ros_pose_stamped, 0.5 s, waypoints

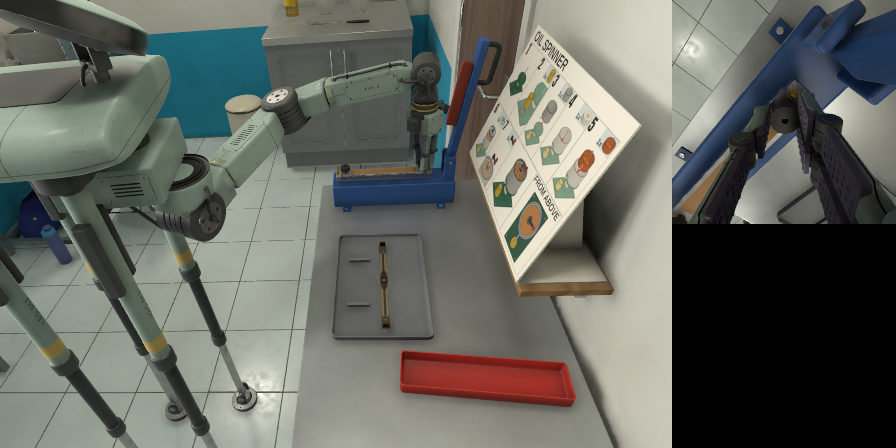R 776 264 121, 0 0 -100, 60 -80 0, 23. Base. Camera 554 -779 778, -2 77 -63, 100 -4 -8
pose: {position: {x: 0.7759, y: 0.2640, z: 0.1210}, orientation: {x: 0.949, y: 0.314, z: 0.001, w: 0.001}}
gripper: {position: 0.0234}
base: {forward: 0.0000, left: 0.0000, turn_left: 0.000}

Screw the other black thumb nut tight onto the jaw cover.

pose: {position: {x: 0.7764, y: 0.2632, z: 0.1182}, orientation: {x: 0.776, y: 0.631, z: -0.001, w: 0.001}}
gripper: {position: 0.0384}
base: {forward: 0.0000, left: -0.0002, turn_left: 0.000}
